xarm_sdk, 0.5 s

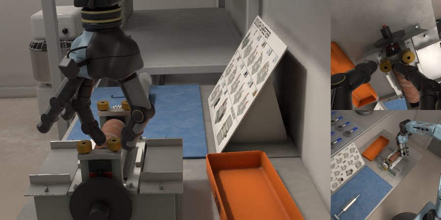R 713 -386 200, 1 0 -100, -92 38 0, 33, tips 0 -29 176, 30 120 161, 0 27 178, -30 120 161. Camera 892 -1083 503, -12 93 -35, 99 12 -4
arm.set_servo_cartesian([712.7, -386.2, 199.9, -179.8, 0.4, -112.6])
arm.set_gripper_position(184)
arm.move_thumb(0.0, -29.2, 175.9)
arm.move_index(30.3, 119.7, 161.5)
arm.move_middle(0.0, 27.0, 178.0)
arm.move_ring(-30.3, 119.5, 161.2)

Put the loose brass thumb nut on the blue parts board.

arm.set_servo_cartesian([712.8, -386.3, 206.6, -179.8, 0.4, -121.1])
arm.set_gripper_position(181)
arm.move_thumb(0.0, -29.0, 175.8)
arm.move_index(30.3, 124.5, 157.0)
arm.move_middle(0.0, 27.2, 178.2)
arm.move_ring(-30.3, 124.1, 157.7)
